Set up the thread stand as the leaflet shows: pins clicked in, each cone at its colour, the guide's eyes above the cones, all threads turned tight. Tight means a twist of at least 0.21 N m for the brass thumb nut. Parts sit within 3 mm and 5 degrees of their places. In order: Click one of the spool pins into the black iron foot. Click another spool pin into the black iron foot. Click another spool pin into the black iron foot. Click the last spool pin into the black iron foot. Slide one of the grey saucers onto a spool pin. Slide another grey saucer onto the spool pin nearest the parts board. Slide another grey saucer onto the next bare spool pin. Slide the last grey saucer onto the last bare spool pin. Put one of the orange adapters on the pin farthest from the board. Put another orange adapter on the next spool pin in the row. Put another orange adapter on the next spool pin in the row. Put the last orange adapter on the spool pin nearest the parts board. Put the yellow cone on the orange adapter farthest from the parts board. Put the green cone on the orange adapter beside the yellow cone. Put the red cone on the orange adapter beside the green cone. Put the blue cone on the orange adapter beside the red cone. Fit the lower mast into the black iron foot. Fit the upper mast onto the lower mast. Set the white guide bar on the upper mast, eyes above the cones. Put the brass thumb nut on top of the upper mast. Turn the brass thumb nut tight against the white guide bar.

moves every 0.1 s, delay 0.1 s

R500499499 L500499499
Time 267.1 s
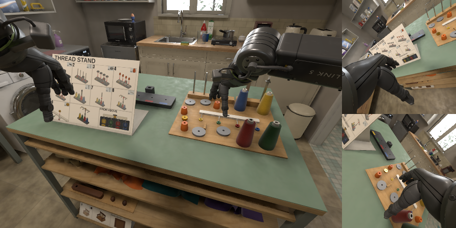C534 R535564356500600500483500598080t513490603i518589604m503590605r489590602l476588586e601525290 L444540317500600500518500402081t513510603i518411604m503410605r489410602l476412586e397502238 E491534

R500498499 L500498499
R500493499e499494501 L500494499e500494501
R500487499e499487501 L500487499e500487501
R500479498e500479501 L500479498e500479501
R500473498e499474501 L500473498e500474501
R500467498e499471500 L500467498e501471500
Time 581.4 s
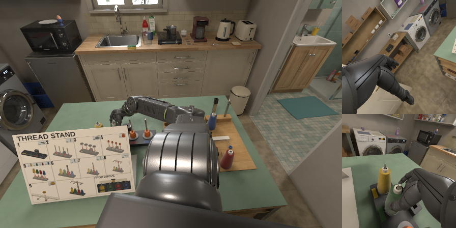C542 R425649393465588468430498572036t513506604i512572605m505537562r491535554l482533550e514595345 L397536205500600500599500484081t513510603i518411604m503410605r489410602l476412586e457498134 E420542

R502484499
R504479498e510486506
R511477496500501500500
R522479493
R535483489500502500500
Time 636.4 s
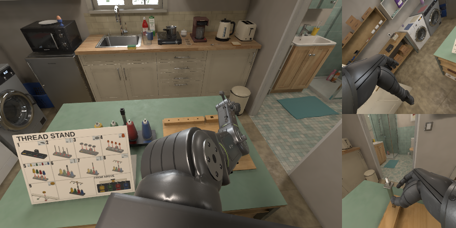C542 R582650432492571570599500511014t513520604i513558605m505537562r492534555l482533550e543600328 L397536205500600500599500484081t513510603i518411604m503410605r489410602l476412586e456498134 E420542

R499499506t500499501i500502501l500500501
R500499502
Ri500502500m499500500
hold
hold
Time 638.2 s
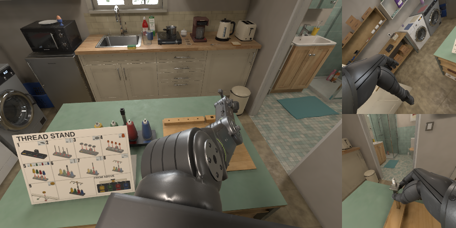C542 R581650435493571570600500510001t513528604i513548605m505537562r492534555l482533550e540597333 L396536205500600500599500484081t513510603i518411604m503410605r489410602l476412586e456498134 E420542

Rt501512496r500500498l501500498
Rm501500497r499500498l501500498
Rr499500498
Rm500500497r500500498l500500498
hold
Rt502510497i502490496m500500497r500500498l500500498
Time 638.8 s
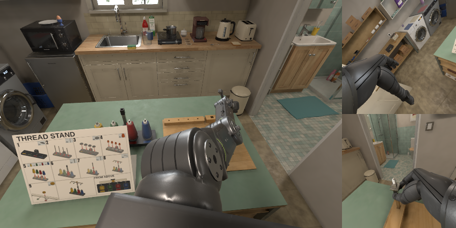C542 R581650435493571570600500510000t512529604i514547605m505537557r492534551l483533546e540597333 L396536204500600500599500484081t513510603i518411604m503410605r489410602l476412586e456498134 E420542

Rm500500498l501499499
Rl501499500
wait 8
R500496499
R500492499
R500486499
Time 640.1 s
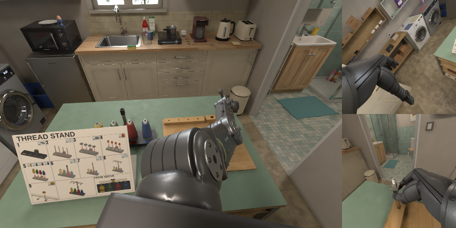C542 R581650435493571570600500510000t513529604i514547605m505537555r492534550l483532546e540597333 L396536204500600500599500484081t513510603i518411604m503410605r489410602l476412586e456498134 E420542

R500480499
R500474498
R498471498500499500500
R490471497500496500500
R479473496500493500500
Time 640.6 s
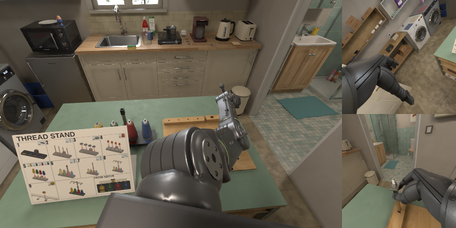C542 R581641435493571570599500510000t513529604i514547605m505537555r492534550l483532546e544598329 L396536204500600500599500484081t513510603i518411604m503410605r489410602l476412586e456498134 E420542

R464477493501488500500
R452481491501485500500e512511476
R443483490500482500500e512509476
R438484489500480500500e510506480
R435485489500479501500e508505483
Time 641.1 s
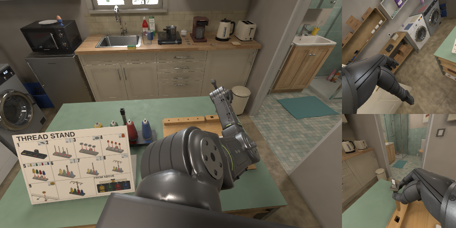C542 R563632432481571568596499528000t513529604i514547605m505537555r492534550l483532546e549602321 L396536205500600500599500484081t513510603i518411604m503410605r489410602l476412586e456498134 E420542

R434486489500478501500e507503487
R434485489500478501500e506501491
R434485489500478501500e505499495
R434484489500479501500e504497499
R434485489500479500500e503495502
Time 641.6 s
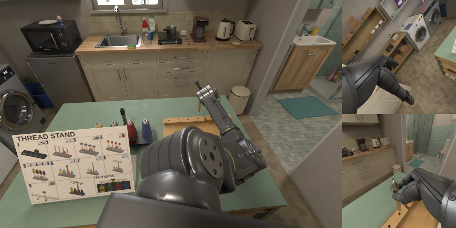C542 R535626427461571559583499556000t513529604i514547605m505537555r492534550l483532546e552603315 L397536205500600500599500484081t513510603i518411604m503410605r489410602l476412586e456498134 E420542

R434485489500479500500e502494506
R434485490500478500500e500493509
R434485490500478501500e499492512
R434484490500478501500e497491515
R434484490500479501500e495490518
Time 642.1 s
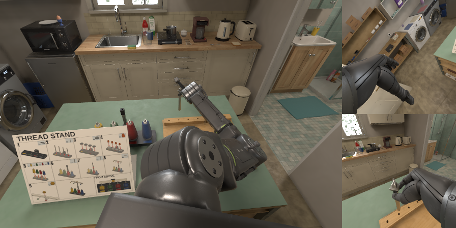C542 R507620422446571545563499578000t513529604i514547605m505537555r492534550l483532546e552601318 L397536205500600500599500484081t513510603i518411604m503410605r489410602l476412586e456498134 E420542

R435484490500479501500e493489521
R434484490500479500500e490488524
R434484490500479500500e488487526
R434484490500478500500e485485528
R434484490500478501500e483484529
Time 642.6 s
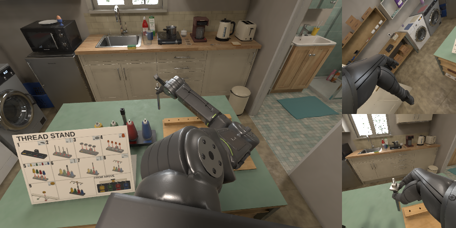C542 R479614417435571527537499593000t513529604i514547605m505537555r492534550l483532546e549597326 L397536205500600500599500484081t513510603i518411604m503410605r489410602l476412586e456498134 E420542

R434483490500479501500e480482530
R434483490500479501500e477481531
R434483491500479501500e474478531
R436485491500480500500e471477531
R443487492500482500500e473477527
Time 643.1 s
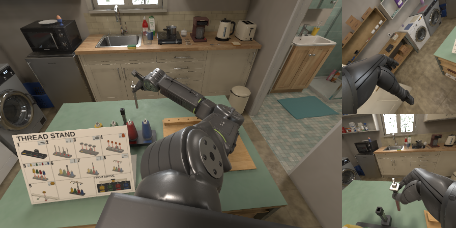C542 R451608412430571505507500600000t513529604i514547605m505537555r492534550l483532546e540589339 L397536205500600500599500484081t513510603i518411604m503410605r489410602l476412586e456498134 E420542

R454490493501485500500e476480522
R469493495501490501500e483485515
R482496497501494501500
R492498498
hold
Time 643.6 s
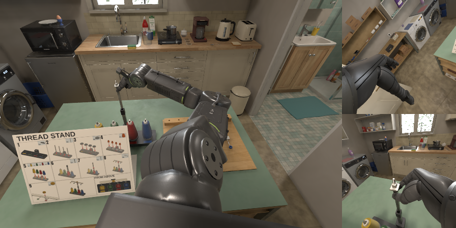C542 R435606410430571493490499599000t513529604i514547605m505537555r492534550l483532546e532582347 L397536204500600500599500484081t513510603i518411604m503410605r489410602l476412586e457498133 E420542

hold
hold
hold
hold
hold
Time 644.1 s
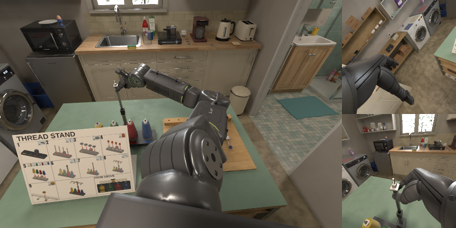C542 R434606410430571493490499599000t513529604i514547605m505537555r492534550l483532546e531581347 L397536204500600500599500484081t513510603i518411604m503410605r489410602l476412586e456498134 E420542

R501499498499501500500
R501501498498502500500
R500503499498504499500
R500504499497505499500
R500505499498505499500
R501505499498503499500
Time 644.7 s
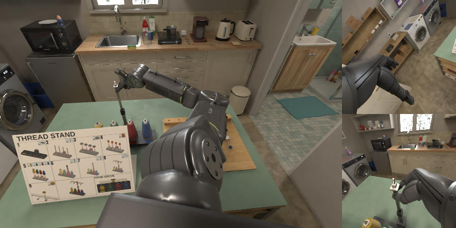C542 R434607410430571494493502600000t513529604i514547605m505537555r492534550l483532546e530582348 L397536204500600500599500484081t513510603i518411604m503410605r489410602l476412586e456498134 E420542

R501505498
R502505499
R501506499
hold
hold
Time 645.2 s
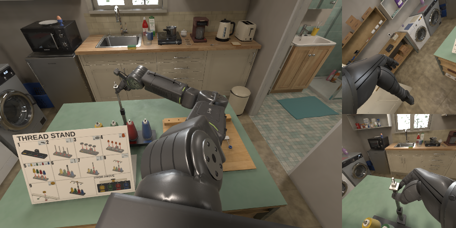C542 R434608410431572495496504600000t514529604i514546605m505537555r492534550l483532546e529582348 L397536205500600500599500484081t513510603i518411604m503410605r489410602l476412586e456498134 E420542

hold
hold
hold
R502500499
R501499499
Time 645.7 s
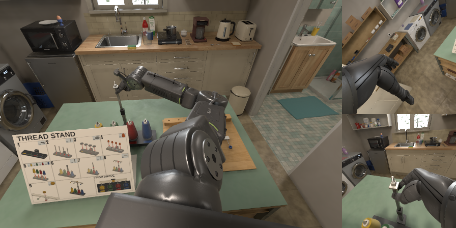C542 R434609410431572495496504600000t514529604i514546605m505537555r492534550l483532546e529582348 L397536205500600500599500484081t513510603i518411604m503410605r489410602l476412586e456498134 E420542

R501496499
R501493499
R501491499502498501500
R502489498503496501500
R502491498503495502500
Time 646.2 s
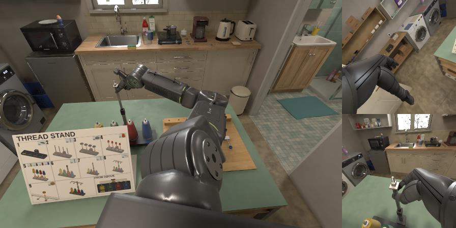C542 R434607410431572494495503600000t513529604i514546605m505537555r492534550l483532546e530582348 L397536205500600500599500484081t513510603i518411604m503410605r489410602l476412586e456498133 E420542

R502494498503495501500
hold
hold
hold
hold
